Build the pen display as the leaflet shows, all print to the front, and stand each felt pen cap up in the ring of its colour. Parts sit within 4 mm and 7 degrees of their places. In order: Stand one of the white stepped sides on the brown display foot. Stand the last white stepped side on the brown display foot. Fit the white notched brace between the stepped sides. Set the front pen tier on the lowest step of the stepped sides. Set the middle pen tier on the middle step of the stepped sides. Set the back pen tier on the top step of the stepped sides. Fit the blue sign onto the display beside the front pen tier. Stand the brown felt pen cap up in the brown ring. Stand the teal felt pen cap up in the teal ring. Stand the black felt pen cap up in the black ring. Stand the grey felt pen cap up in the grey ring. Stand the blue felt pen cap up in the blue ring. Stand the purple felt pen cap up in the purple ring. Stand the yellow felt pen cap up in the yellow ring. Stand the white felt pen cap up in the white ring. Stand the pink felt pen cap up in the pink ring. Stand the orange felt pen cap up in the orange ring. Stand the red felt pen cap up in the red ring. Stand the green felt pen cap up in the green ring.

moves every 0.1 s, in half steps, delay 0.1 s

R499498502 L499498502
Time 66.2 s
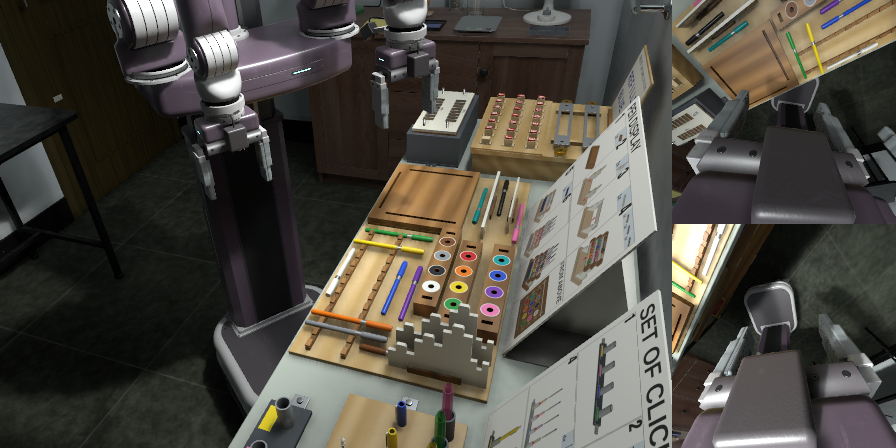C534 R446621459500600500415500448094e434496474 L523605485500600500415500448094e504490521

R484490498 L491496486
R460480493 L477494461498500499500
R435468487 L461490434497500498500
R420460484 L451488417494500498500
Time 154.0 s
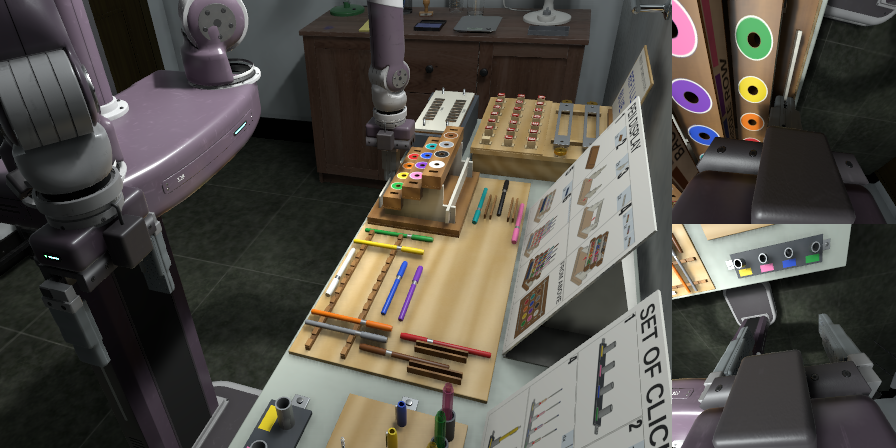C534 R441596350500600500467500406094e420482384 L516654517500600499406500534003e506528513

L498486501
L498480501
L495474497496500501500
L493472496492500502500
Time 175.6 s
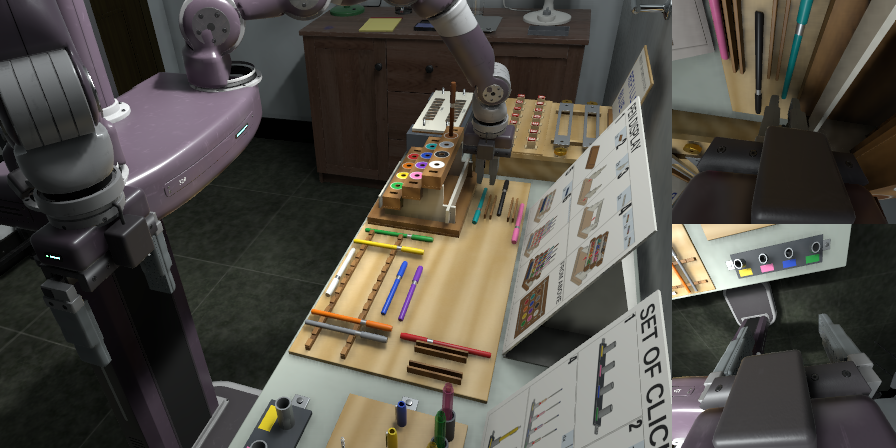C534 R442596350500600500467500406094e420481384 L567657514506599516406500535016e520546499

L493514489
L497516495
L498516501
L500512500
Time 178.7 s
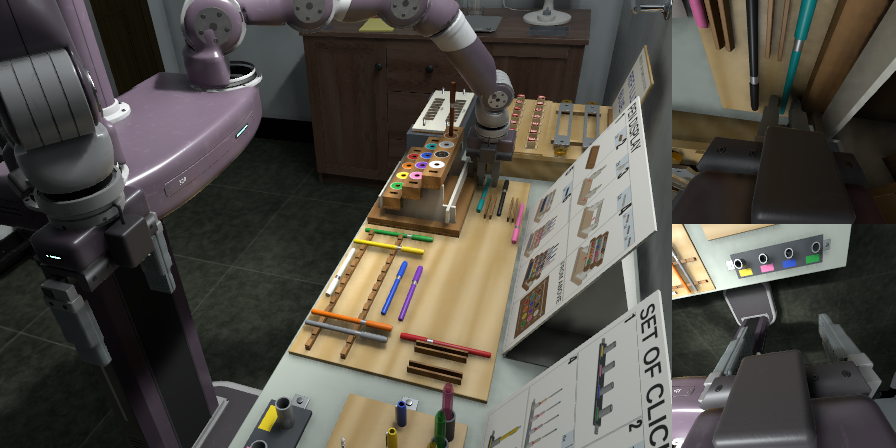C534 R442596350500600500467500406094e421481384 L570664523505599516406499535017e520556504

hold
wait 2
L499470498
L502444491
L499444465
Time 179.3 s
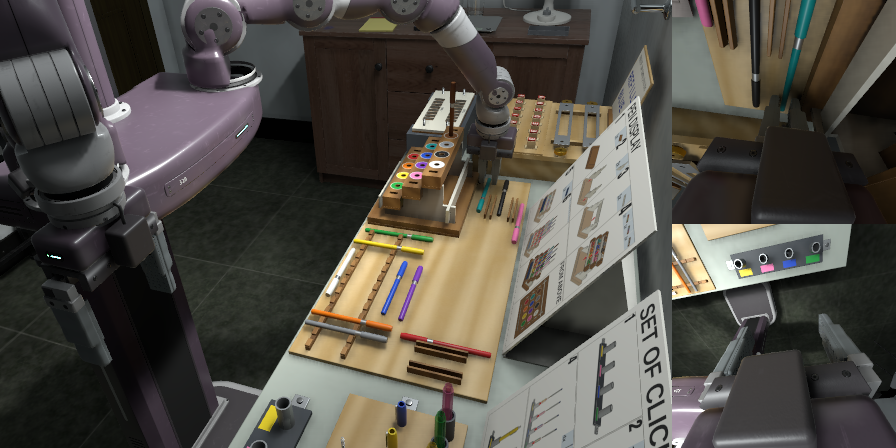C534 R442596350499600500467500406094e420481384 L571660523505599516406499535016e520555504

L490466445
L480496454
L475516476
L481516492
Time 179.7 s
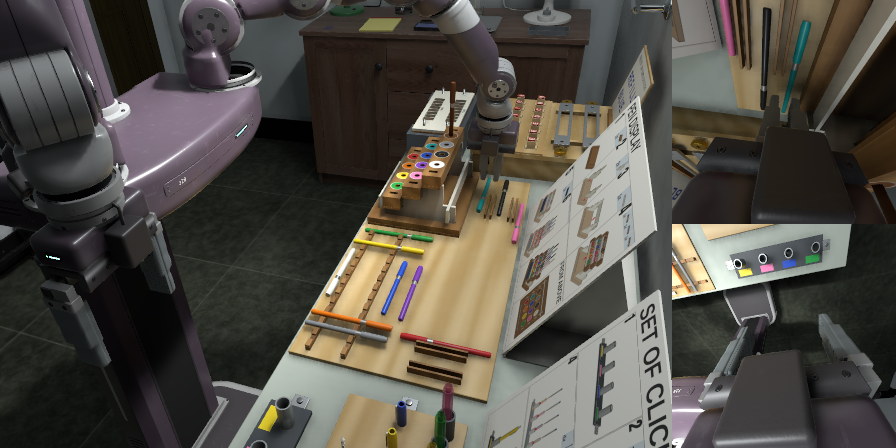C534 R442596350500600500467500406094e421481384 L569655514505599516406499535016e520546499

hold
L496498501
hold
hold
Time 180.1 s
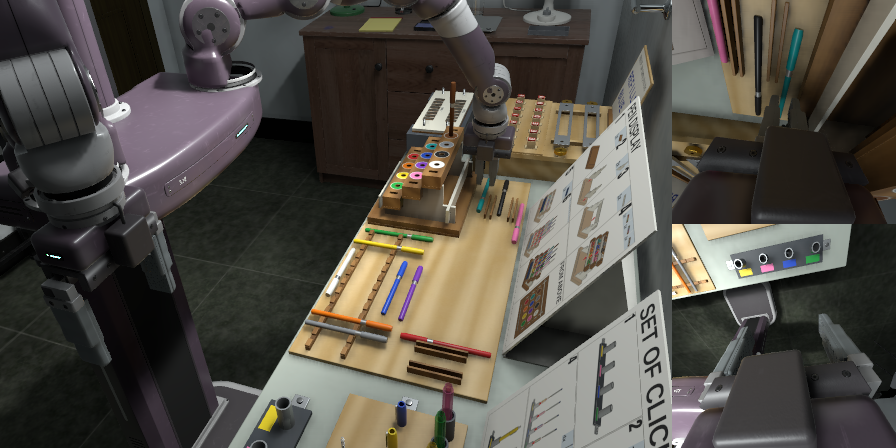C534 R442596350500600500467500406094e420481384 L567657514505599516406499535016e520546498

hold
hold
L498514501
L499528498
L499530498
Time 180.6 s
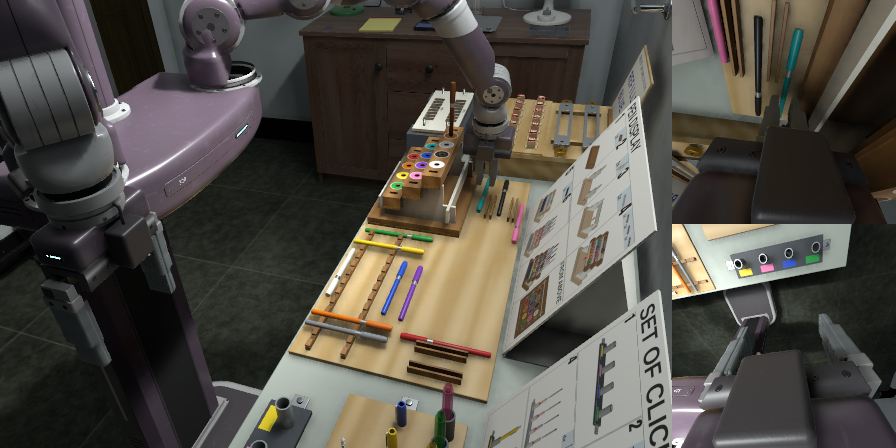C534 R442596350500600500467500406094e420481384 L567658513505599516406499535016e520547498

L498522501500502500500
L498514501
L498508501
hold
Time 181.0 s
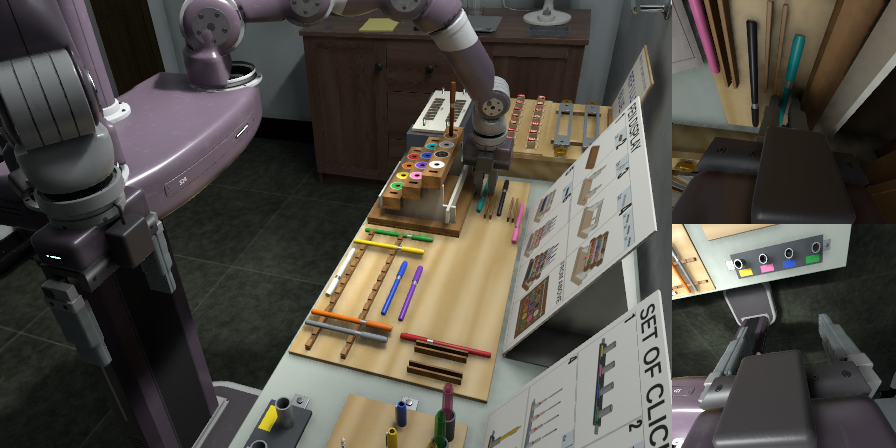C534 R442596350500600500467500406094e420481384 L567664513505599515407499536016e521552498

hold
hold
L498502501500500500484
hold
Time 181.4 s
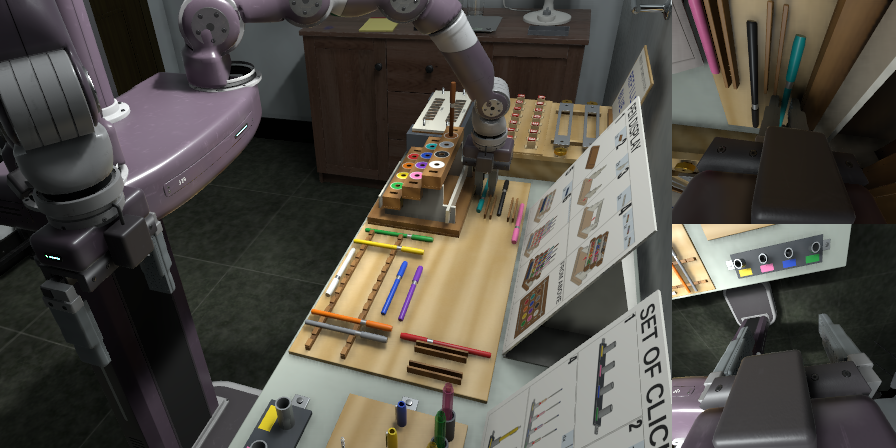C534 R442596350500600500467500406094e421481384 L567664513505599515407499536016e521553499

hold
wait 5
L496470499
L497434497498498501500
L499400488494490500500
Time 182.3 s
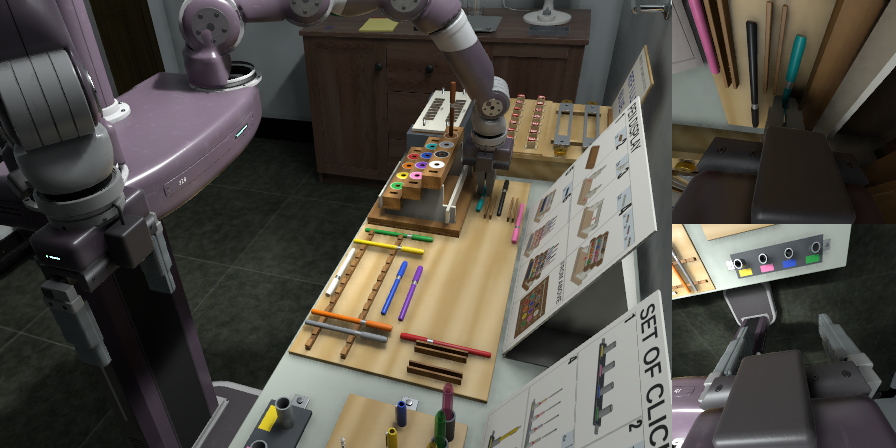C534 R442596350500600500467500406094e421481384 L567663513505599515407499536008e521551498

L496386478489482497500
L488382464480468495500
L477388452473454493500
L457404455476444481500
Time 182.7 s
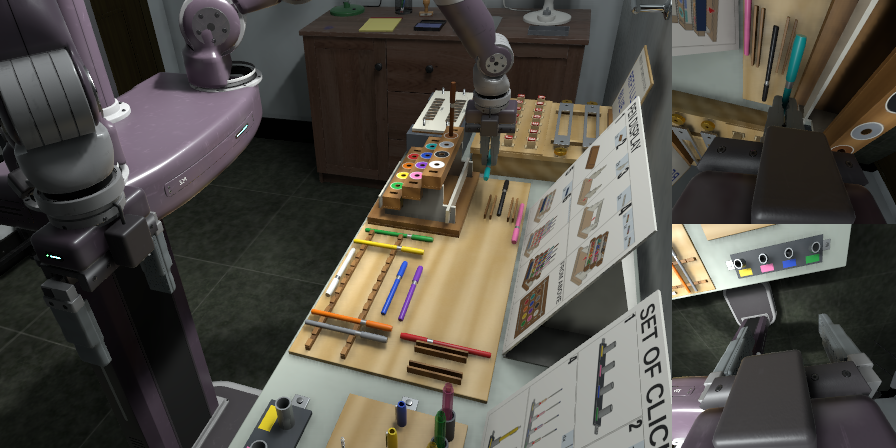C534 R442596350499600500467500406094e420481384 L567643510507599510404504527008e516531498

L442422468486438471500
L438444485489440468500
L446464498488446470500
L450476507487450473500
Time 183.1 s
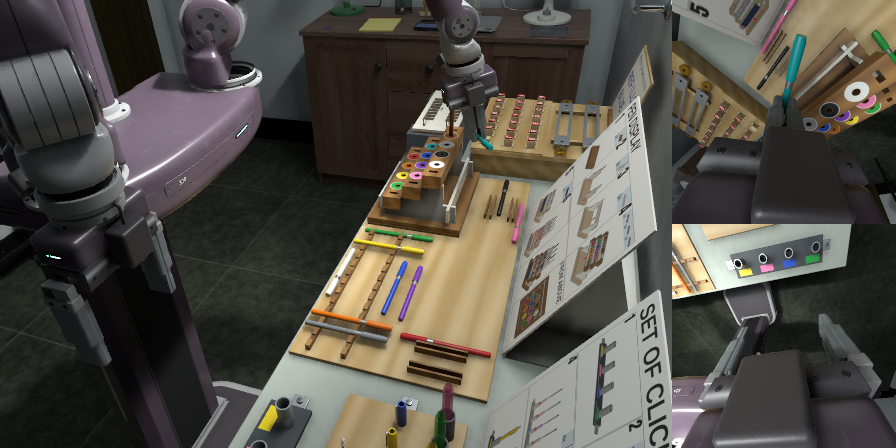C534 R442596350499600500467500406094e421481384 L556624502525597502405525481008e505509496

L448480514481442468500
L441482520475430459500
L436484523469422454500
L438484533471418452500
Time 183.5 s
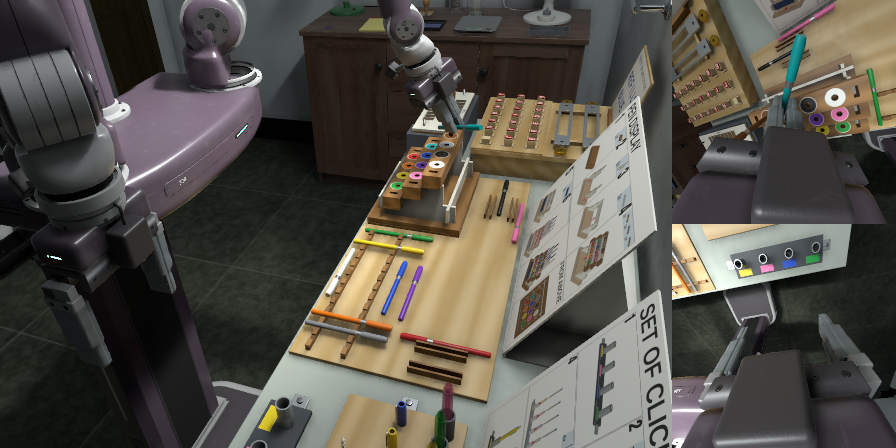C534 R442596350499600500467500406094e421481384 L547620503543590505425538445008e496502497

L447488541470418450500
L454494545467422447500
L465500548462426442500
L479506553457430439500
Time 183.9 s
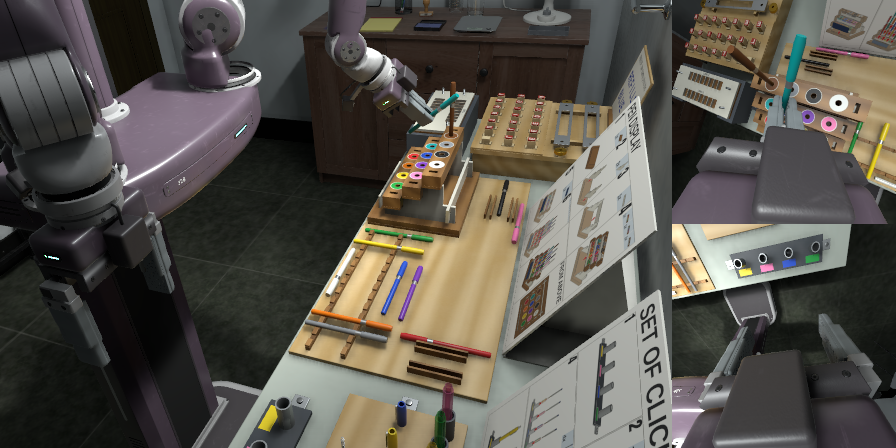C534 R441596350500600500467500406094e421481384 L534617511568570521493535407008e496507499

L507514552463446448500
L537524548473464462500
L554528540484482477500
L553528529494492491500
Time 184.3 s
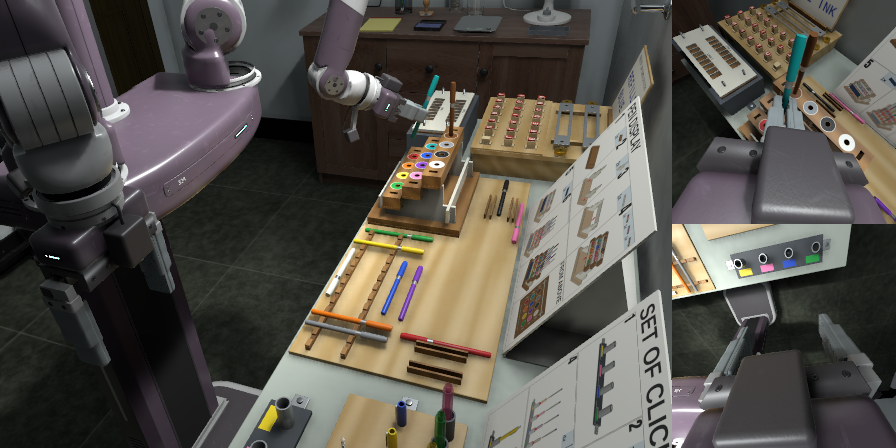C534 R442596350500600500467500406094e421481384 L533619520579551535536507407008e502524503

Re500498500 L538518517499498498500e502516508
L516506506
L502500501
hold
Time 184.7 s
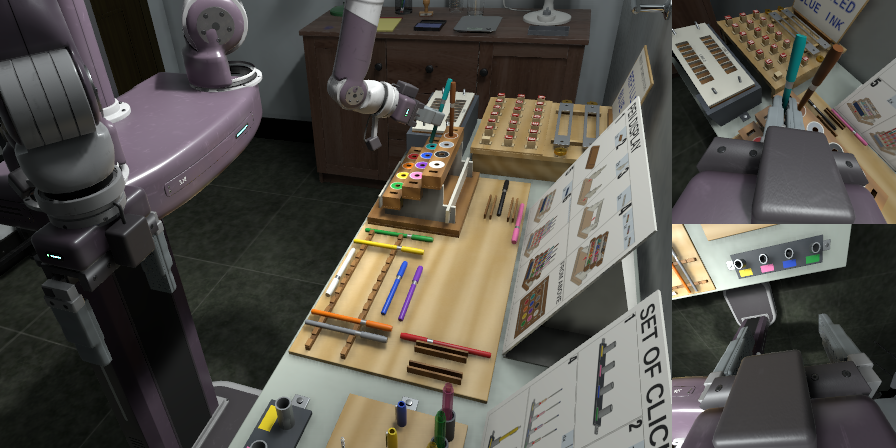C534 R442596350500600500467500406094e421481383 L542624526580547537542499409008e503528506

hold
hold
hold
L500506500
L500514500
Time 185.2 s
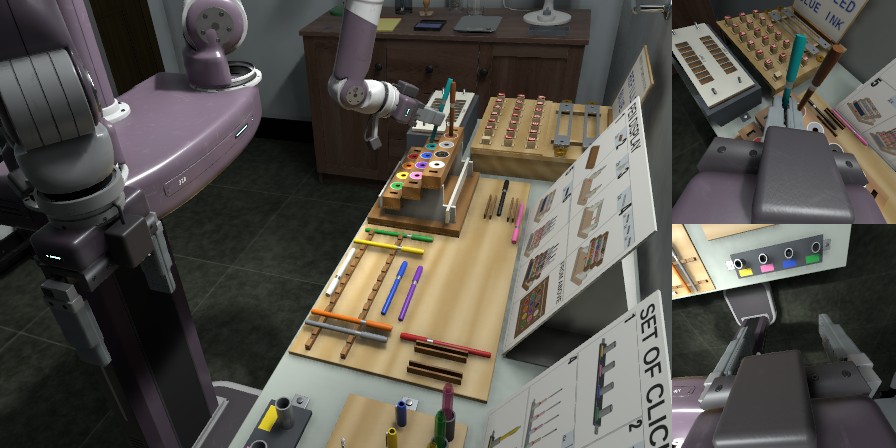C534 R442596350500600500467500406094e421481383 L543624526580547537542500409008e503528506

L500514500498500501500
L500508500499500498500
L498504501502500493500
L494502500505500486500
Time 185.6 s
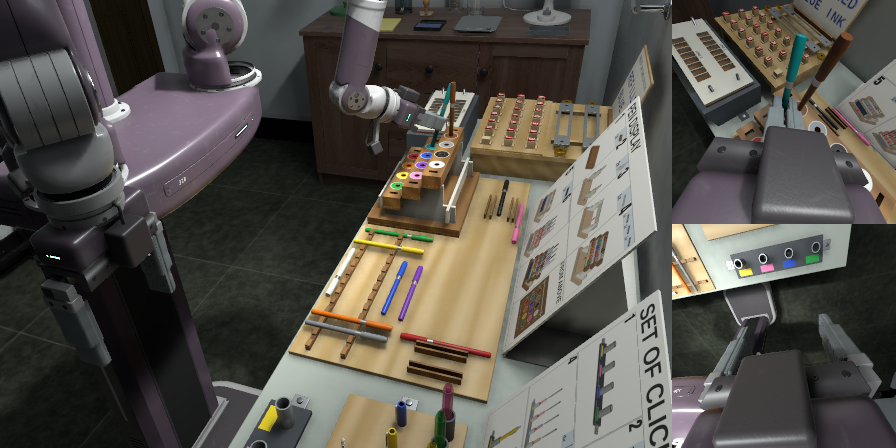C534 R442596350500600500467500406094e421481383 L543627526580547537542499409008e504531506

L491502496509500479500
L486500495514500474500
L488502495512500476500
L491502496508500483500
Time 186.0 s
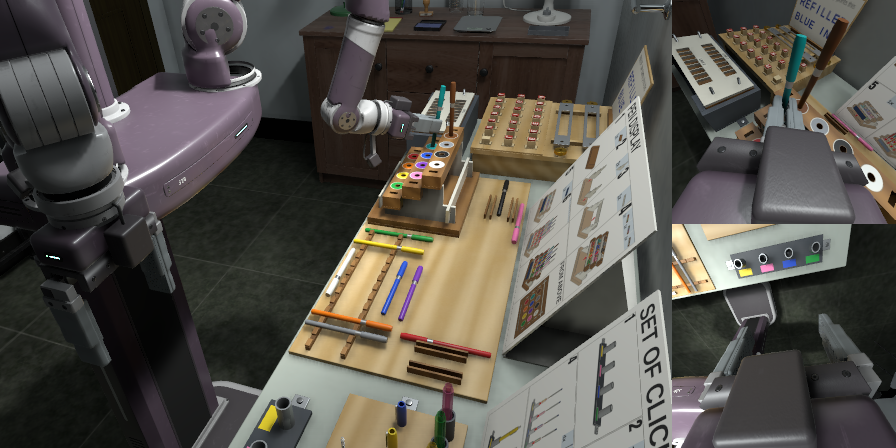C534 R442596350500600500467500406094e421481383 L541628525586531540542499409008e506541505

hold
hold
L498500501499500498500
hold
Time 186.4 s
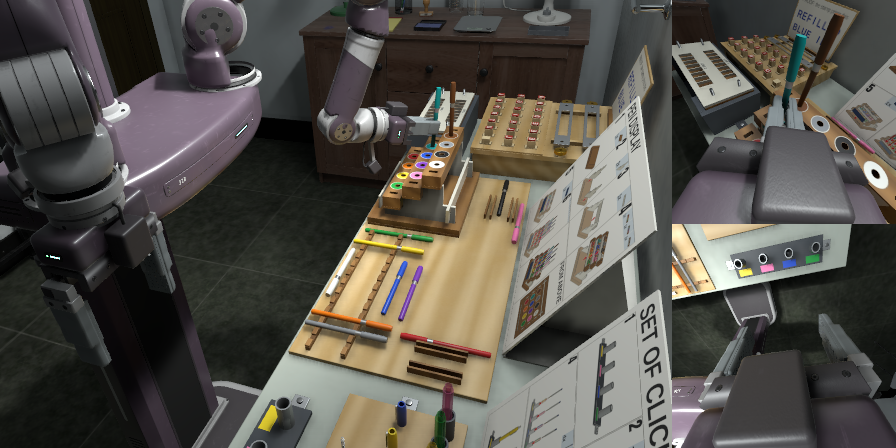C534 R442596350500600500467500406094e421481383 L541628525588526540542499409008e506546504

hold
L496506499503500495500
L491514498505500488500
L493514498505500488500
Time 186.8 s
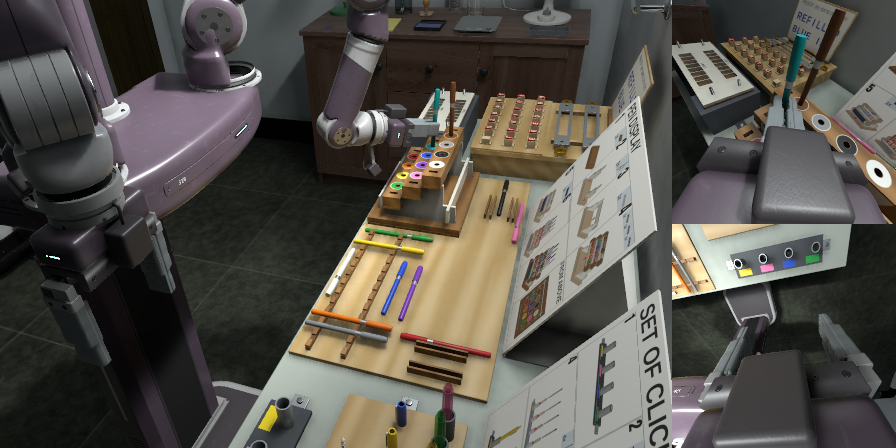C534 R442596350500600500467500406094e421481383 L540629525588523541542499409008e506549504

L495510497502500493500
hold
L496502499500500500511
L498500501
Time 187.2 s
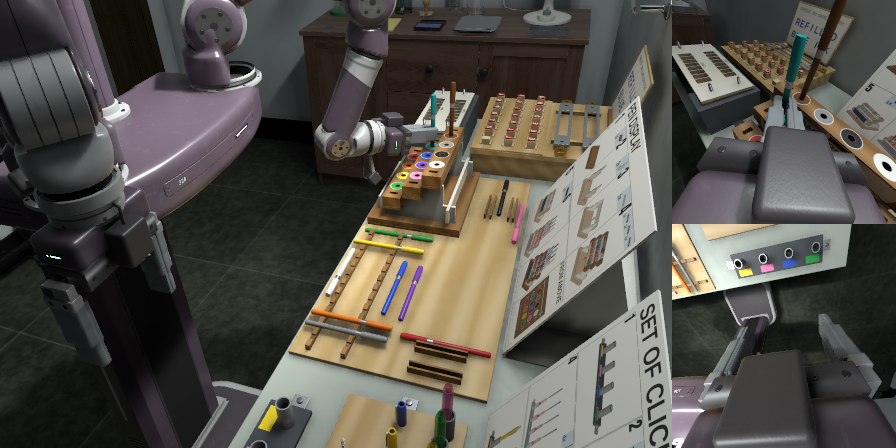C534 R442596350500600500467500406094e421481383 L540631524589518541542499409008e506555504

hold
hold
hold
hold
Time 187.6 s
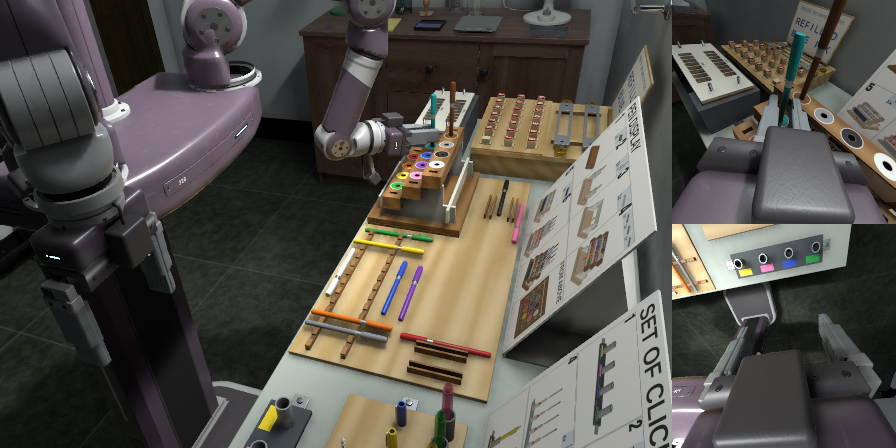C534 R442596350500600500467500406094e421481383 L540632524589518541542499409019e506555504

L474494488493500504500
L456488474485500512500
L466480464466500528500
L484476457449498540504
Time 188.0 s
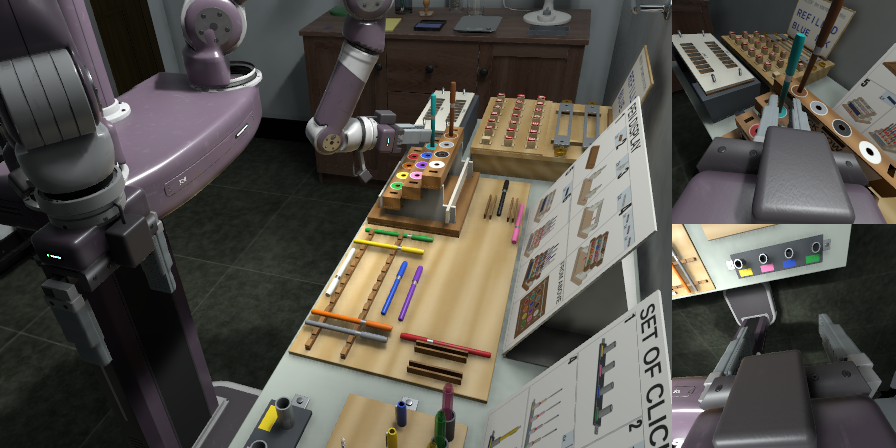C534 R442596350499600500467500406094e421481383 L534630521588528539542494410019e506552502

L504472451438494549500
L515470448437492552500
L528470449437486550500
L539474451437482552500
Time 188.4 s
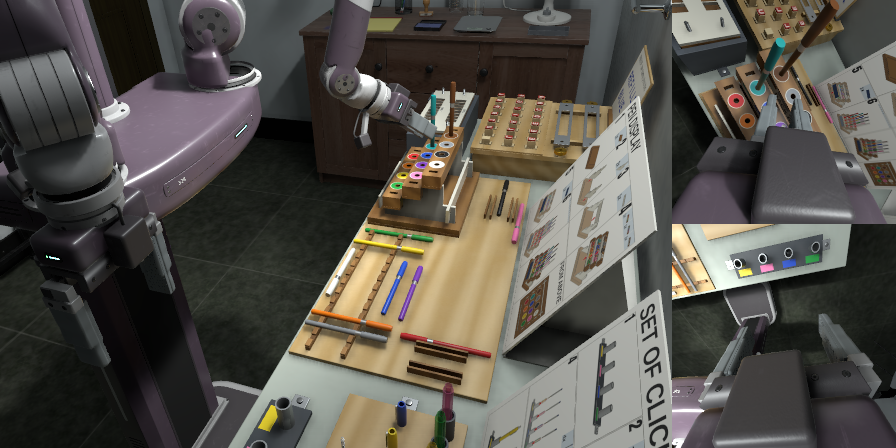C534 R442596350499600500467500406094e421481383 L536625511570568522552472419023e501520498

L551482458448474555500
L561492465462470560495
L570508475473466561500
L576526488482464558500
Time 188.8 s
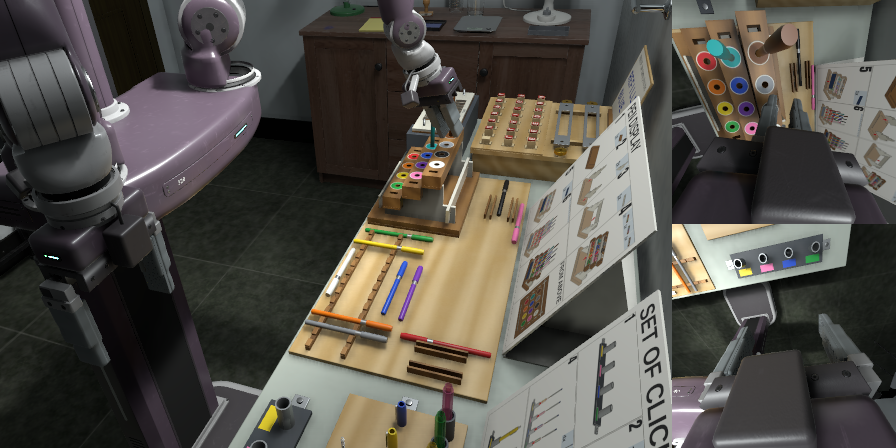C534 R441596350500600500467500406094e421481383 L548623503534594504578474443018e497505496

L575546501499466544500
L574564514513472526500
L571576525517482510500
L565586528511492503500
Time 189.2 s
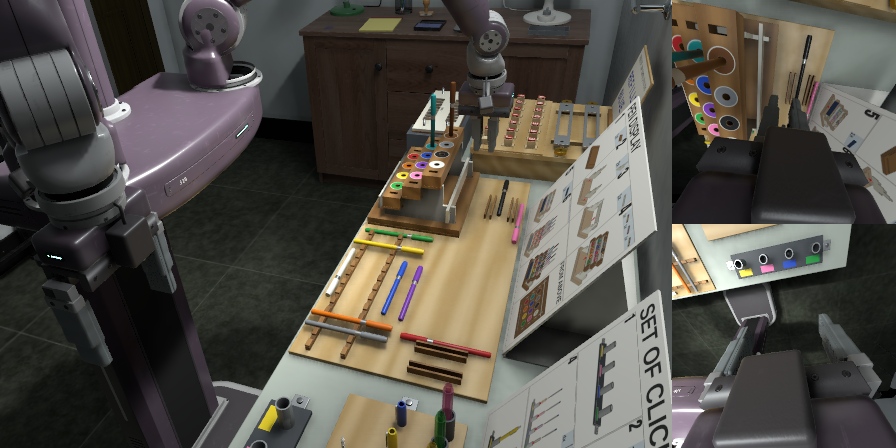C534 R442596350500600500467500406094e421481384 L564634504505599510593499463018e512522495

L556590531
L545588531
L529576523501500496500
L516558512
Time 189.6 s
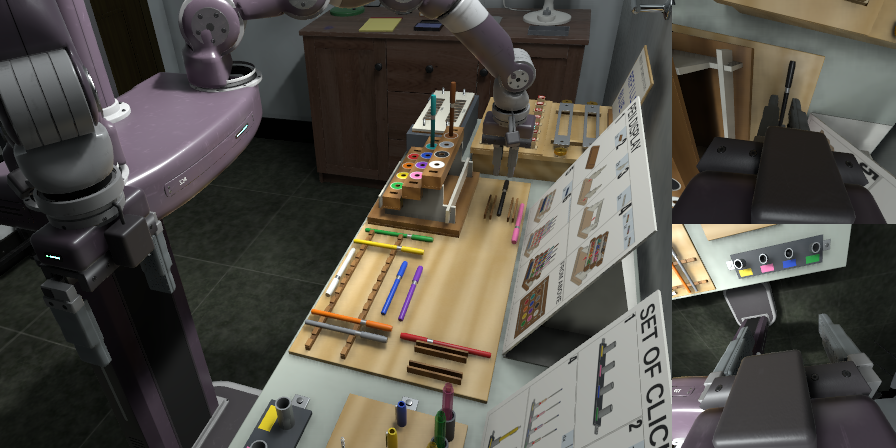C534 R442596350500600500467500406094e420481384 L575650510503599513594502466018e520548497

L505532505
hold
hold
hold
